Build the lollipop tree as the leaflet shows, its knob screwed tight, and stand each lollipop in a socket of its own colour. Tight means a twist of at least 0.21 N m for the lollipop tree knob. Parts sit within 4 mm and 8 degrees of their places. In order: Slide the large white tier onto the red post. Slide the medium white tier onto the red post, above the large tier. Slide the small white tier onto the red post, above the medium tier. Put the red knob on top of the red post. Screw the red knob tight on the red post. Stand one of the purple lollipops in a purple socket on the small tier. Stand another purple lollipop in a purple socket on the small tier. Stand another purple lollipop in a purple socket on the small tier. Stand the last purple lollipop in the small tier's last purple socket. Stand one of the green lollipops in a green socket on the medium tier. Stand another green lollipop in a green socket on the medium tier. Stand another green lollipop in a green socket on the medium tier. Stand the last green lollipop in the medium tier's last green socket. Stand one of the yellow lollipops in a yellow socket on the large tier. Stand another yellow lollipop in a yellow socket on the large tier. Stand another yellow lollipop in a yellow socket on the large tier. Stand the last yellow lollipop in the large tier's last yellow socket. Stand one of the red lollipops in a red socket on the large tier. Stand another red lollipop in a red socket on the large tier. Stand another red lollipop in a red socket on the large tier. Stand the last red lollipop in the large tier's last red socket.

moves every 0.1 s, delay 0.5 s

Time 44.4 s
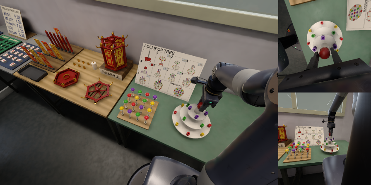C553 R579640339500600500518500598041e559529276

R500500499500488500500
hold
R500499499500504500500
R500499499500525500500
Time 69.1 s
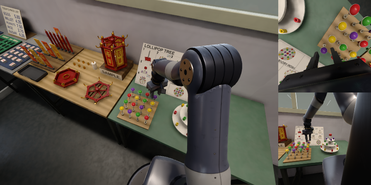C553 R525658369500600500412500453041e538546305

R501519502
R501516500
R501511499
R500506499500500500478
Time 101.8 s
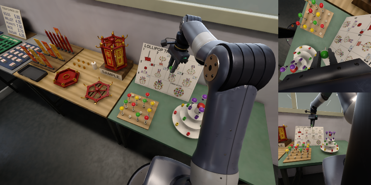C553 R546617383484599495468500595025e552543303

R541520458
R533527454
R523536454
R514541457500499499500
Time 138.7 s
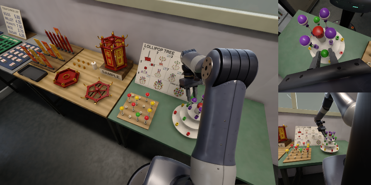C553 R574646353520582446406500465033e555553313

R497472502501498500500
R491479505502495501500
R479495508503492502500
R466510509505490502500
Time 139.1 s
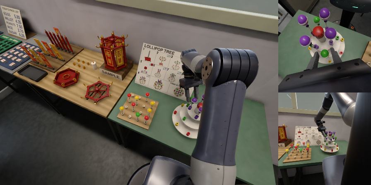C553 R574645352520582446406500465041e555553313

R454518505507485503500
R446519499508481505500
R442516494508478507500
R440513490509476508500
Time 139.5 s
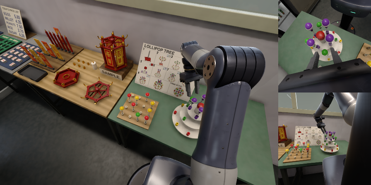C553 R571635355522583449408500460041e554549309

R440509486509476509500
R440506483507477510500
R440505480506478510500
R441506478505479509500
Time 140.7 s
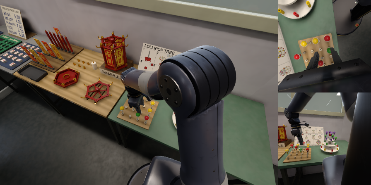C553 R501653341518598495469501405041e524539290

hold
hold
R503508499
R505517498
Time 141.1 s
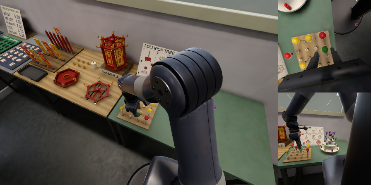C553 R498658340517598495471500404041e521541291

R504519499
R502516500
R501511499
R501506499500500500478
R500502499
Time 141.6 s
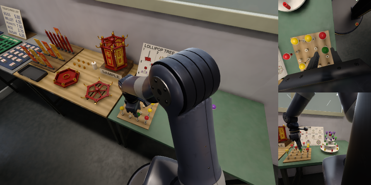C553 R499660340516599495471500404041e520541292

hold
hold
hold
hold
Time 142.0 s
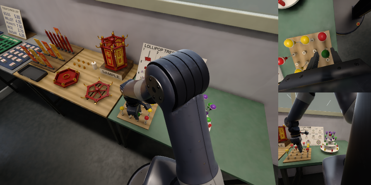C553 R500667340517598495471500404041e519544296

R501497499
R501487499
R502474500
R505461502500497500500
R511454504500493499500
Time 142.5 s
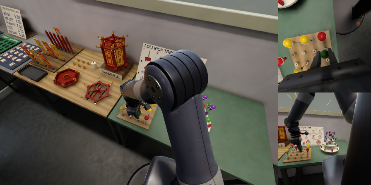C553 R500667340517598495471500404025e518545296

R523453506500489499500
R535455507499487499500
R546463505499485499500
R552472502500483498500
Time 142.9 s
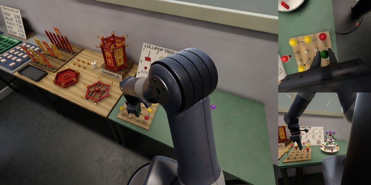C553 R500659340516599495472500404025e520542293

R557481498500483498500
R558489494500483498500
R559497490500483499500
R559502487500484499500
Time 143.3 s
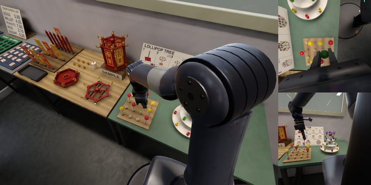C553 R511640343518598498488500401025e529534284

R556508484500487498500
R552513482500489498500
R540516484500493499500
R526515488500497500500
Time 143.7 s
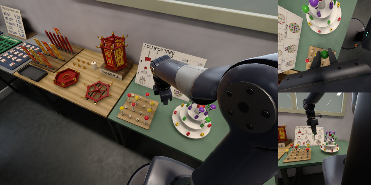C553 R536633342520598503515500401025e541528274

R512509494
R504503498
hold
hold
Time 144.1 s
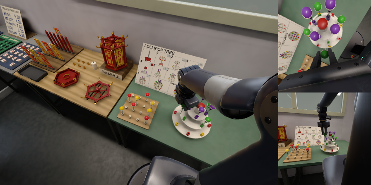C553 R559637335520598507533500406025e548525267

R501502500
R502504500
R502508500
R501511500
R500513500
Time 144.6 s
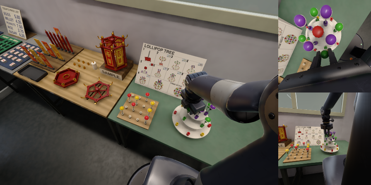C553 R564640333520598507534500406025e549526267

R500512499501499500500
R500507499
R500503499500500500516
hold
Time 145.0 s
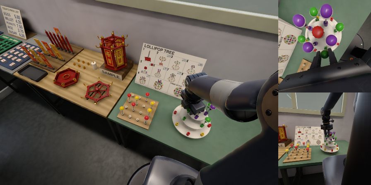C553 R564642333520598507534500406025e550526269

hold
hold
hold
hold
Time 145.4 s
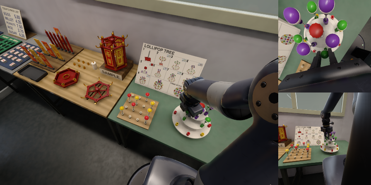C553 R564647333520598508535500406025e550527272

hold
hold
R501497500
R501485500
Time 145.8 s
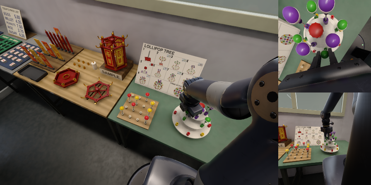C553 R564647333520598507535500406030e550527273

R499472499500501500500
R494462498500504500500
R485460498500506500500
R469467499500509500500
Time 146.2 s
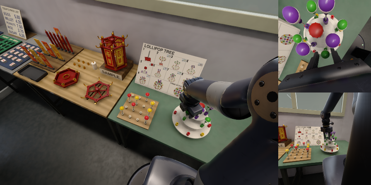C553 R564647333520598507535500406041e550527273

R454477501500511501500
R444487504500514501500
R439495506500516501500
R436501509500518501500
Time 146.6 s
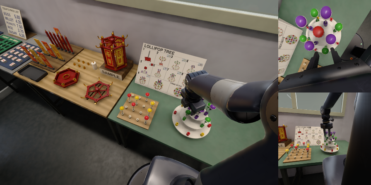C553 R563637333520598507532500405041e549525265

R436505510500519501500
R436508512500519502500
R438510513500519502500
R438513514500519502500
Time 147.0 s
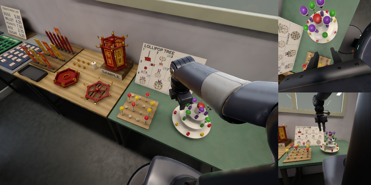C553 R545626334521598504516500401041e546524261

R439517515501519501500
R441524516501517501500
R446531516500515502500
R455542514500514502500
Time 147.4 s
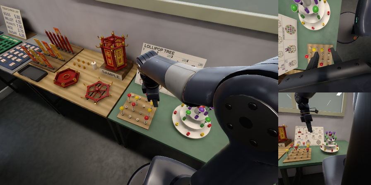C553 R517627338520598498489500401041e536528272

R466549511501512501500
R480546507501507501500
R491537503501503501500
R498521500
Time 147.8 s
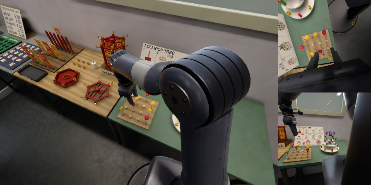C553 R491634345518598493463501407041e522537286

R500508499
hold
hold
R503508498
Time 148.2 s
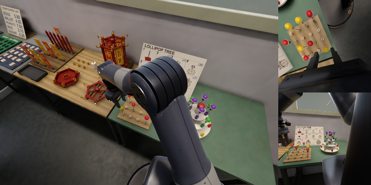C553 R476652349515598491448500415041e510550297

R505516497
R504519498
R502517499
R501512499
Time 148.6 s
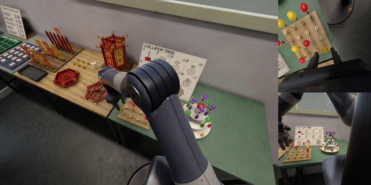C553 R475658350515598491447500415041e508553299

R501505499500500500478
R500502500
R500500500
hold
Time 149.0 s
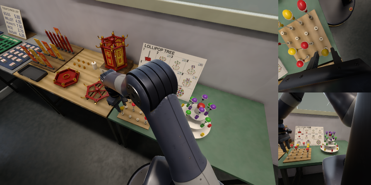C553 R476664349515598491447500415041e508554301

hold
hold
R501497499500500500494
R501486499
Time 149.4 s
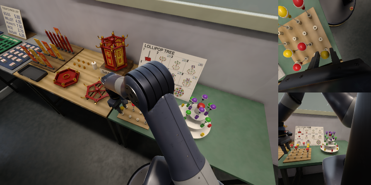C553 R476667349515598491447500415031e507556302

R501472499500501500500
R505458500500503500500
R512450501500505500500
R525451503499507500500
R537456505499509499500
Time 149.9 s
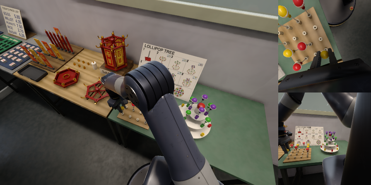C553 R476667349515598491447500415025e507556302

R549468507499511499500
R556479508499512499500
R561489509499513499500
R562496509499514499500
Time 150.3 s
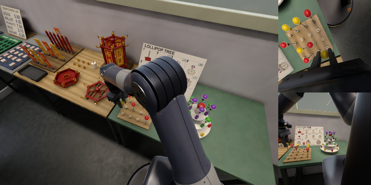C553 R478651350514599491444500417025e512548297

R562502508499514499500
R562506507500513498500
R561510506500513498500
R561513507499513499500
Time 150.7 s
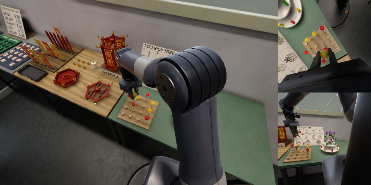C553 R498636353513598487431499427025e525540293

R561515506499512499500
R560516506500511499500
R559518504500509499500
R556520503500507500500
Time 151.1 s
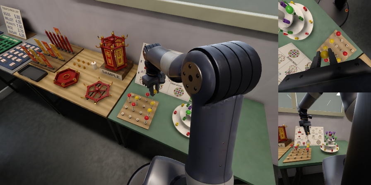C553 R525637357511598483418500443025e536538295

R543520502500505500500
R530518501
R514510500
R504503499
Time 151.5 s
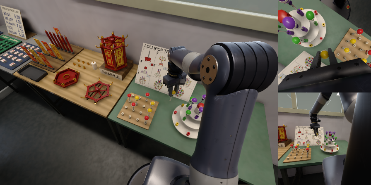C553 R551643360509598480409500460025e548541300

hold
R500499499
hold
R501501499
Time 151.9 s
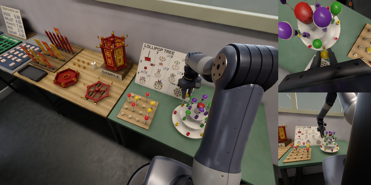C553 R570652361507598479406499467025e557546305

R501505498
R501509498
R500511499
R500512499
R500511499
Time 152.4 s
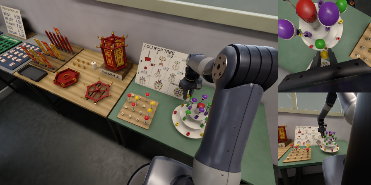C553 R571653361507598479406500467025e557546306

R500507499
R500503499500500500516
hold
hold
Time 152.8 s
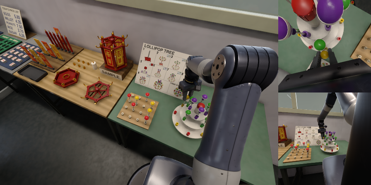C553 R571656361507597479406500467025e558548307

hold
R501497499
R501487499
R500475499501499500500
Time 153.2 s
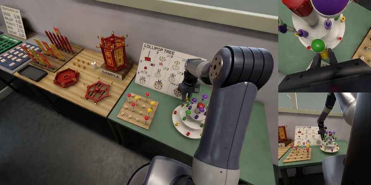C553 R571660361507597479406500467028e558549309

R496466500501492500500
R491464502500485500500
R480470502500479500500
R469478500500474501500
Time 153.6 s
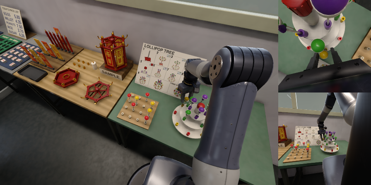C553 R571660361507597479406500467041e558549309

R458487495501466501500
R451496491501459501500
R449503487501455501500
R451508484500455502500
